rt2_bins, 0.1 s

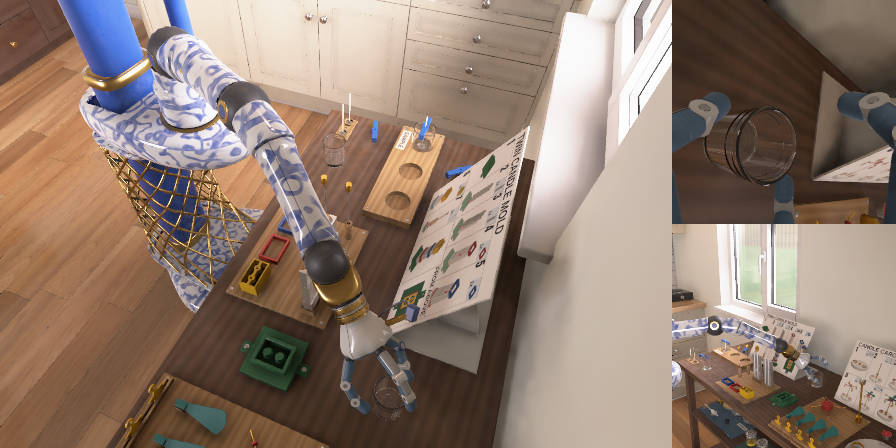R 807 -387 77, 71 -36 -61, -13 -91 40, 92, tips 0 -54 146, 47 27 146, -47 27 146. Base. Camera 847 -653 849, -30 55 -78, 88 48 0

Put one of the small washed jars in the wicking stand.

0 128 128 127 128 128 128 90 128 128 128 128 128 128 128 128 128 128 128 128
